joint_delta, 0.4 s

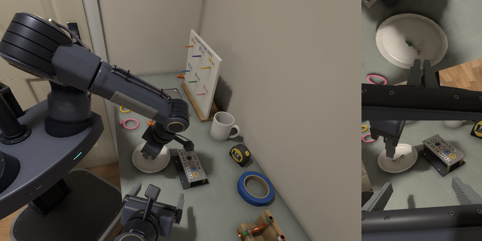R joints 15 64 39 77 3 54 83, 515 56 82, -22 81 -54, 96 26 0, 110. L joints -49 66 -72 99 40 79 157, 395 169 52, -39 -5 -92, 12 -99 0, 6. Torso joints 465. Camera 645 -166 591, -29 68 -67, 88 47 9

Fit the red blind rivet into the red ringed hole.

L507506514495483489459502
